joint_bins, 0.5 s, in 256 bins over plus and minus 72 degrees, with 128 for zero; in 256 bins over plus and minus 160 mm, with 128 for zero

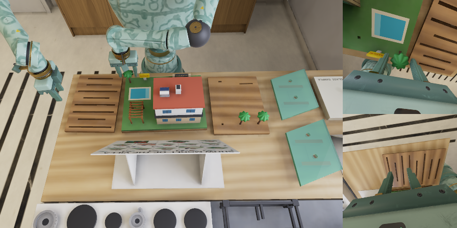R joints 91 65 -103 103 -121 90 96, 439 -362 171, 0 0 -100, -99 -11 0, 38. L joints 69 -11 -100 88 -146 102 72, 280 -129 87, 0 1 -100, 2 -100 -1, 58. Torso joints 409. Base. Camera 938 72 878, -49 -1 -87, 1 100 -2

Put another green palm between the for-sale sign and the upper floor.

128 128 128 128 128 128 128 87 136 129 132 135 132 134 129 134 128 128 128 128
